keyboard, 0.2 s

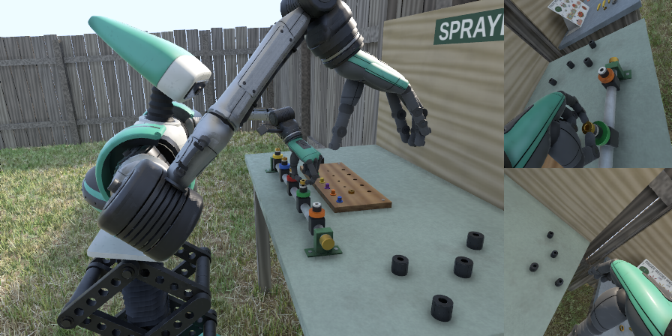R 179 129 516, 1 100 0, 99 -1 11, 96, tips 15 -12 123, 21 106 124, 4 106 125, -13 107 122, -28 104 102. L 140 372 971, 0 100 -3, -64 2 77, 8, tips 18 -31 106, 18 -62 108, 6 -45 63, -10 -42 56, -22 -41 51. Base. Camera 485, -1 31 95, 100 5 0

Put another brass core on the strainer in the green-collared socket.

L> d1 f5 x8
